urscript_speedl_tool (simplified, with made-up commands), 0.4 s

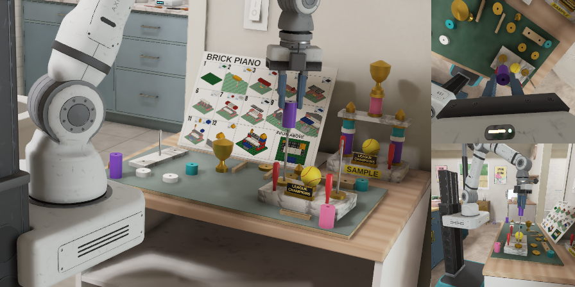R 178 344 1504, 0 100 0, 99 0 12, 28. Base. Camera 568, 1 28 96, 100 -5 0

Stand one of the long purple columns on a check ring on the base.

speedl(in_tool([0.000, 0.000, 0.025, 0.00, 0.00, 0.02]), a=5)
rq_move(203)
set_base([0.000, 0.000, 0.000])
